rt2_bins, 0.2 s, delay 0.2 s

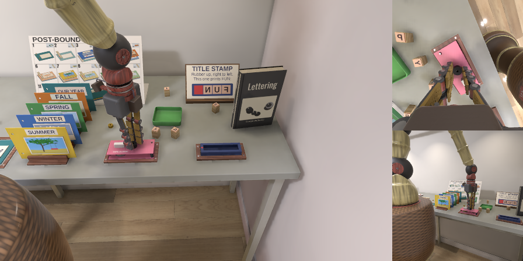R 440 -169 54, 1 0 -100, -100 8 -1, 20. Base. Camera -5 -513 567, 71 23 -66, 32 -95 2

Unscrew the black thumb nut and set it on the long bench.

0 128 128 127 128 128 176 187 128 128 128
